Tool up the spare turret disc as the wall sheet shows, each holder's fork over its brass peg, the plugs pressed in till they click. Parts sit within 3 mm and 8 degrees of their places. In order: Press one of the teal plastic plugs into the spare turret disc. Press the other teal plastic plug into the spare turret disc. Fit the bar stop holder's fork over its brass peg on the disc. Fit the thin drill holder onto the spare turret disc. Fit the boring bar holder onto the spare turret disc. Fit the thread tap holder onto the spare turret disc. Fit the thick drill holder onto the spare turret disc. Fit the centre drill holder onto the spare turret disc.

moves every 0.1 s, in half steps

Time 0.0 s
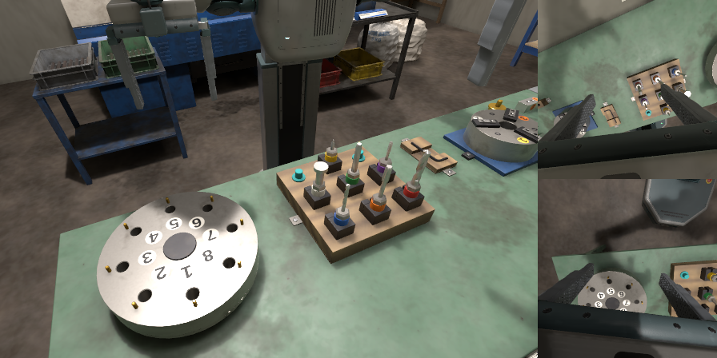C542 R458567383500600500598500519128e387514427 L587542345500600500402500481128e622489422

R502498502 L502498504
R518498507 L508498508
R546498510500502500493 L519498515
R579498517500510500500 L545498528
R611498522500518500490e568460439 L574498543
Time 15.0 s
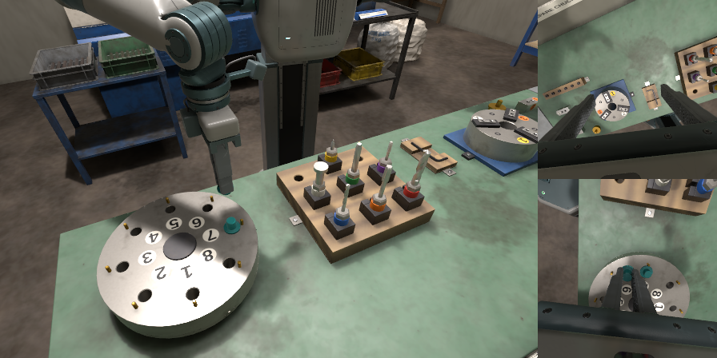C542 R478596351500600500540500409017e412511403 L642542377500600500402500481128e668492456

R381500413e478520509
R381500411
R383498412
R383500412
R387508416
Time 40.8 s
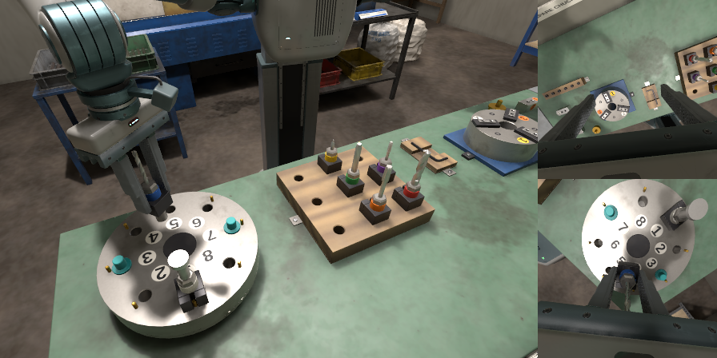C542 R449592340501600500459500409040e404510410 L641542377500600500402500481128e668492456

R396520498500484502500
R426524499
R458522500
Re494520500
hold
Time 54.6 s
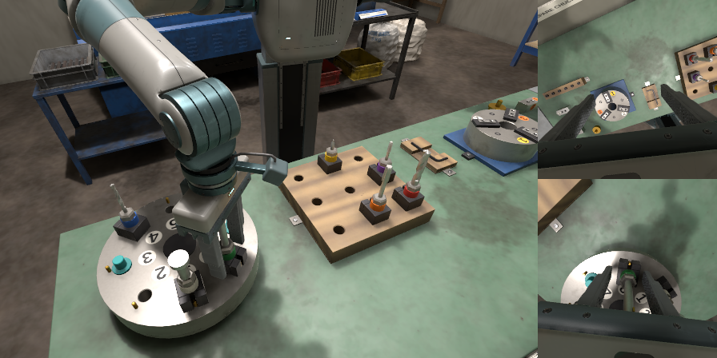C542 R483608321499600500464500407060e435519389 L642542377500600500402500481128e668492457

R498470502
R500440502
R500402502
R500376502e512444510
R502360504500502500500e516436513
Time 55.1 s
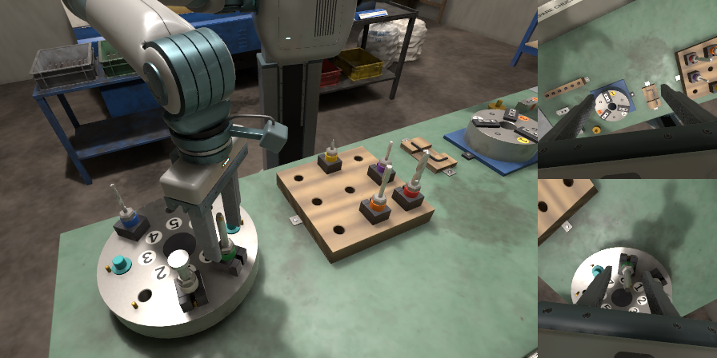C542 R483595321499600500464500407060e435513391 L642542377500600500402500481128e668492457

R510358510e522434513
R529368525502506500500e526436513
R552384542502512500500
R580416561500520500500
R599450576500526500500
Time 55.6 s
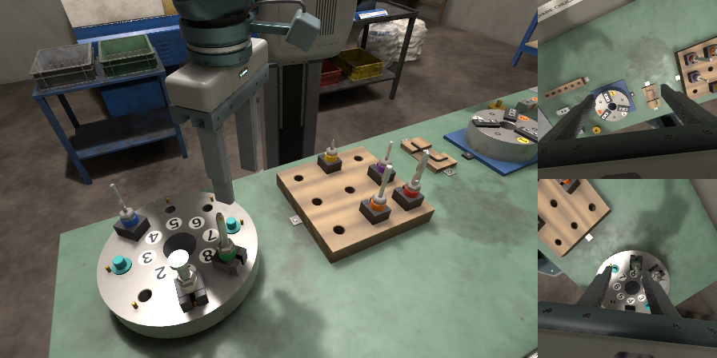C542 R493569328500600500457500410060e438499394 L642542377500600500402500481128e668492456

R609476584500530500500
R613490588502532500500e550466502
R615496588500532500500
R617500588500534498500
R617502588500534498500
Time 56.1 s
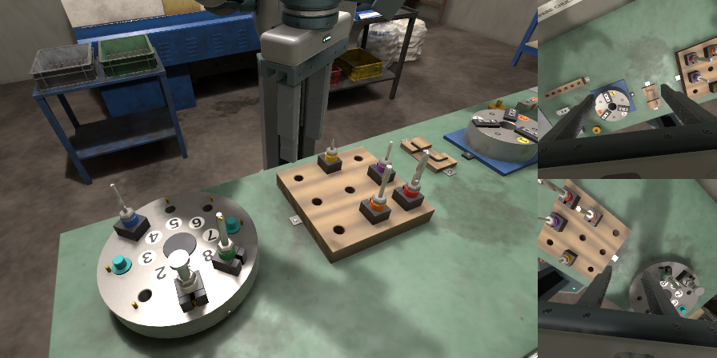C542 R515567343499600500439499421060e447491395 L642542377500600500402500481128e668492456

R615506588502534498500
R615514588502534498500e582478499
R613520586500534498500
R613528586500534500500
R611534584500534500500
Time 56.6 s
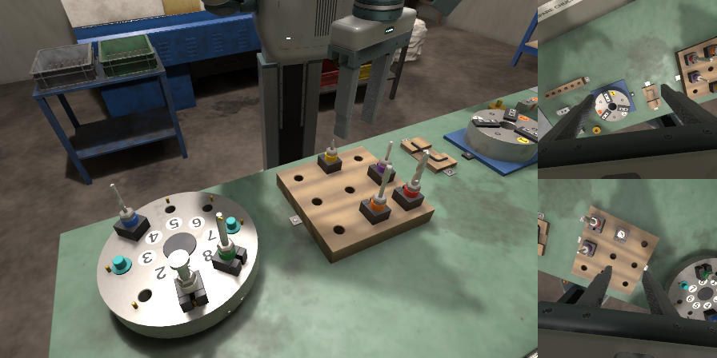C542 R541571362499600500420499439060e463486395 L642542377500600500402500481128e668492456

R607546584500534498500
R603558580500532498500
R595574574500528498500e598516498
R584588565500524498500e596528496
R562606550500516498500e580542489
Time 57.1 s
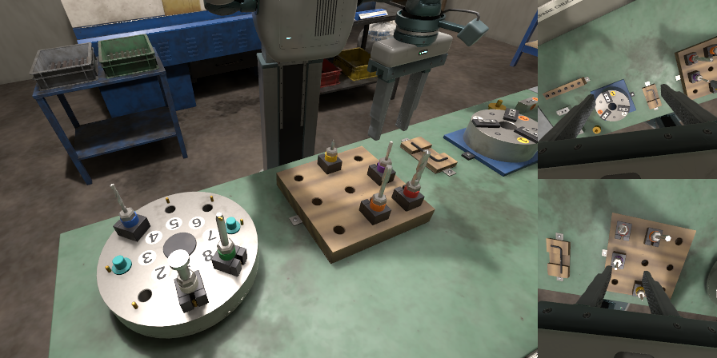C542 R562585376499600500410499457060e483487395 L642542377500600500402500481128e668492456

R539622533e563558482
R519628519
R506624508
R502602504500500498500
R498576504
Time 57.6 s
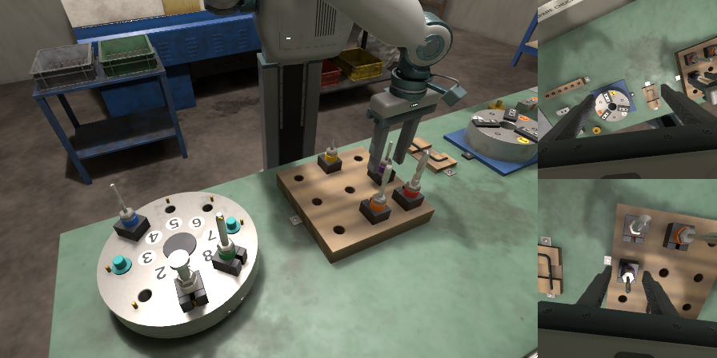C542 R566610379500600500409500460060e492498391 L642542377500600500402500481128e668492456

R498544504
hold
R498504502
hold
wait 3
R496498500
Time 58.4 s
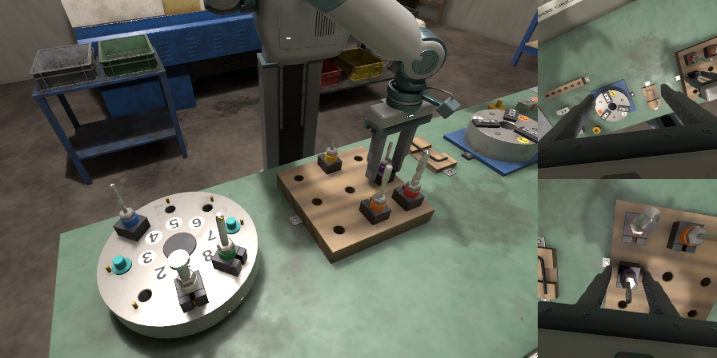C542 R566614379500600500409500460060e494502390 L642542377500600500402500481128e668492456

hold
hold
hold
hold
R498498502500500500460
R498498502500500500460
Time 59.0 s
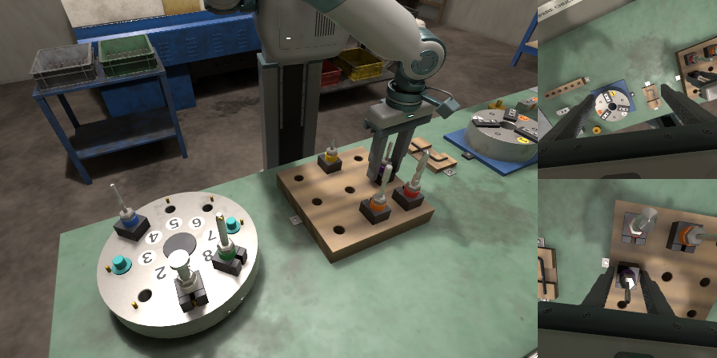C542 R565614379500600500409500460040e493502390 L642542377500600500402500481128e668492456

R498498502500500500460
R498498502500500500490
R498484502500500500490
R498460502500500500490
R498430502
R496406502
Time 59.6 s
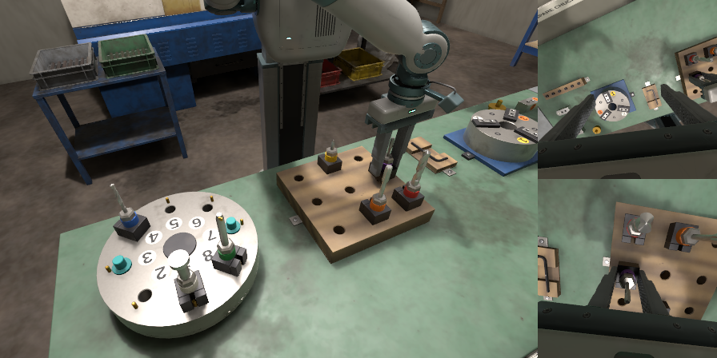C542 R566609379500600500409500460040e492499391 L642542377500600500402500481128e668492456

R476400499
R448406490
R413426481e414458507
R385450474e394470502
R365470471e382480502
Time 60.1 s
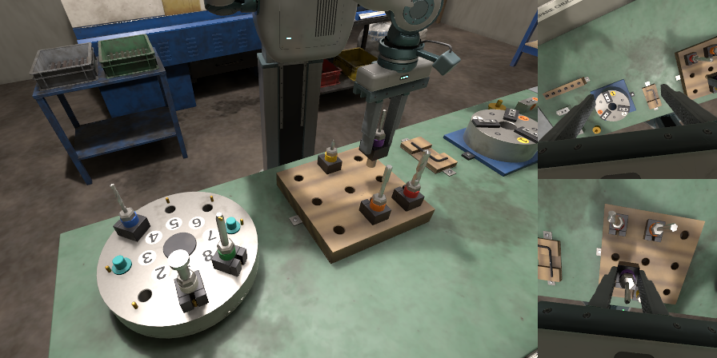C542 R554593377500600500409500460040e478489393 L642542377500600500402500481128e668492456

R357484469e376492501
R355490469e374500505
R355494469e376506509
R355496469e368524509
R355496469e363538511
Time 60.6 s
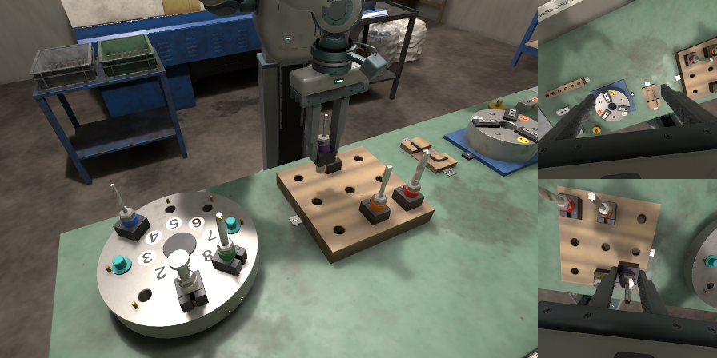C542 R525591370500600500409500459040e451488395 L642542377500600500402500481128e668492457

R353496468
R353496468e367550523
R355496469e371554529
R355496469
R355496469
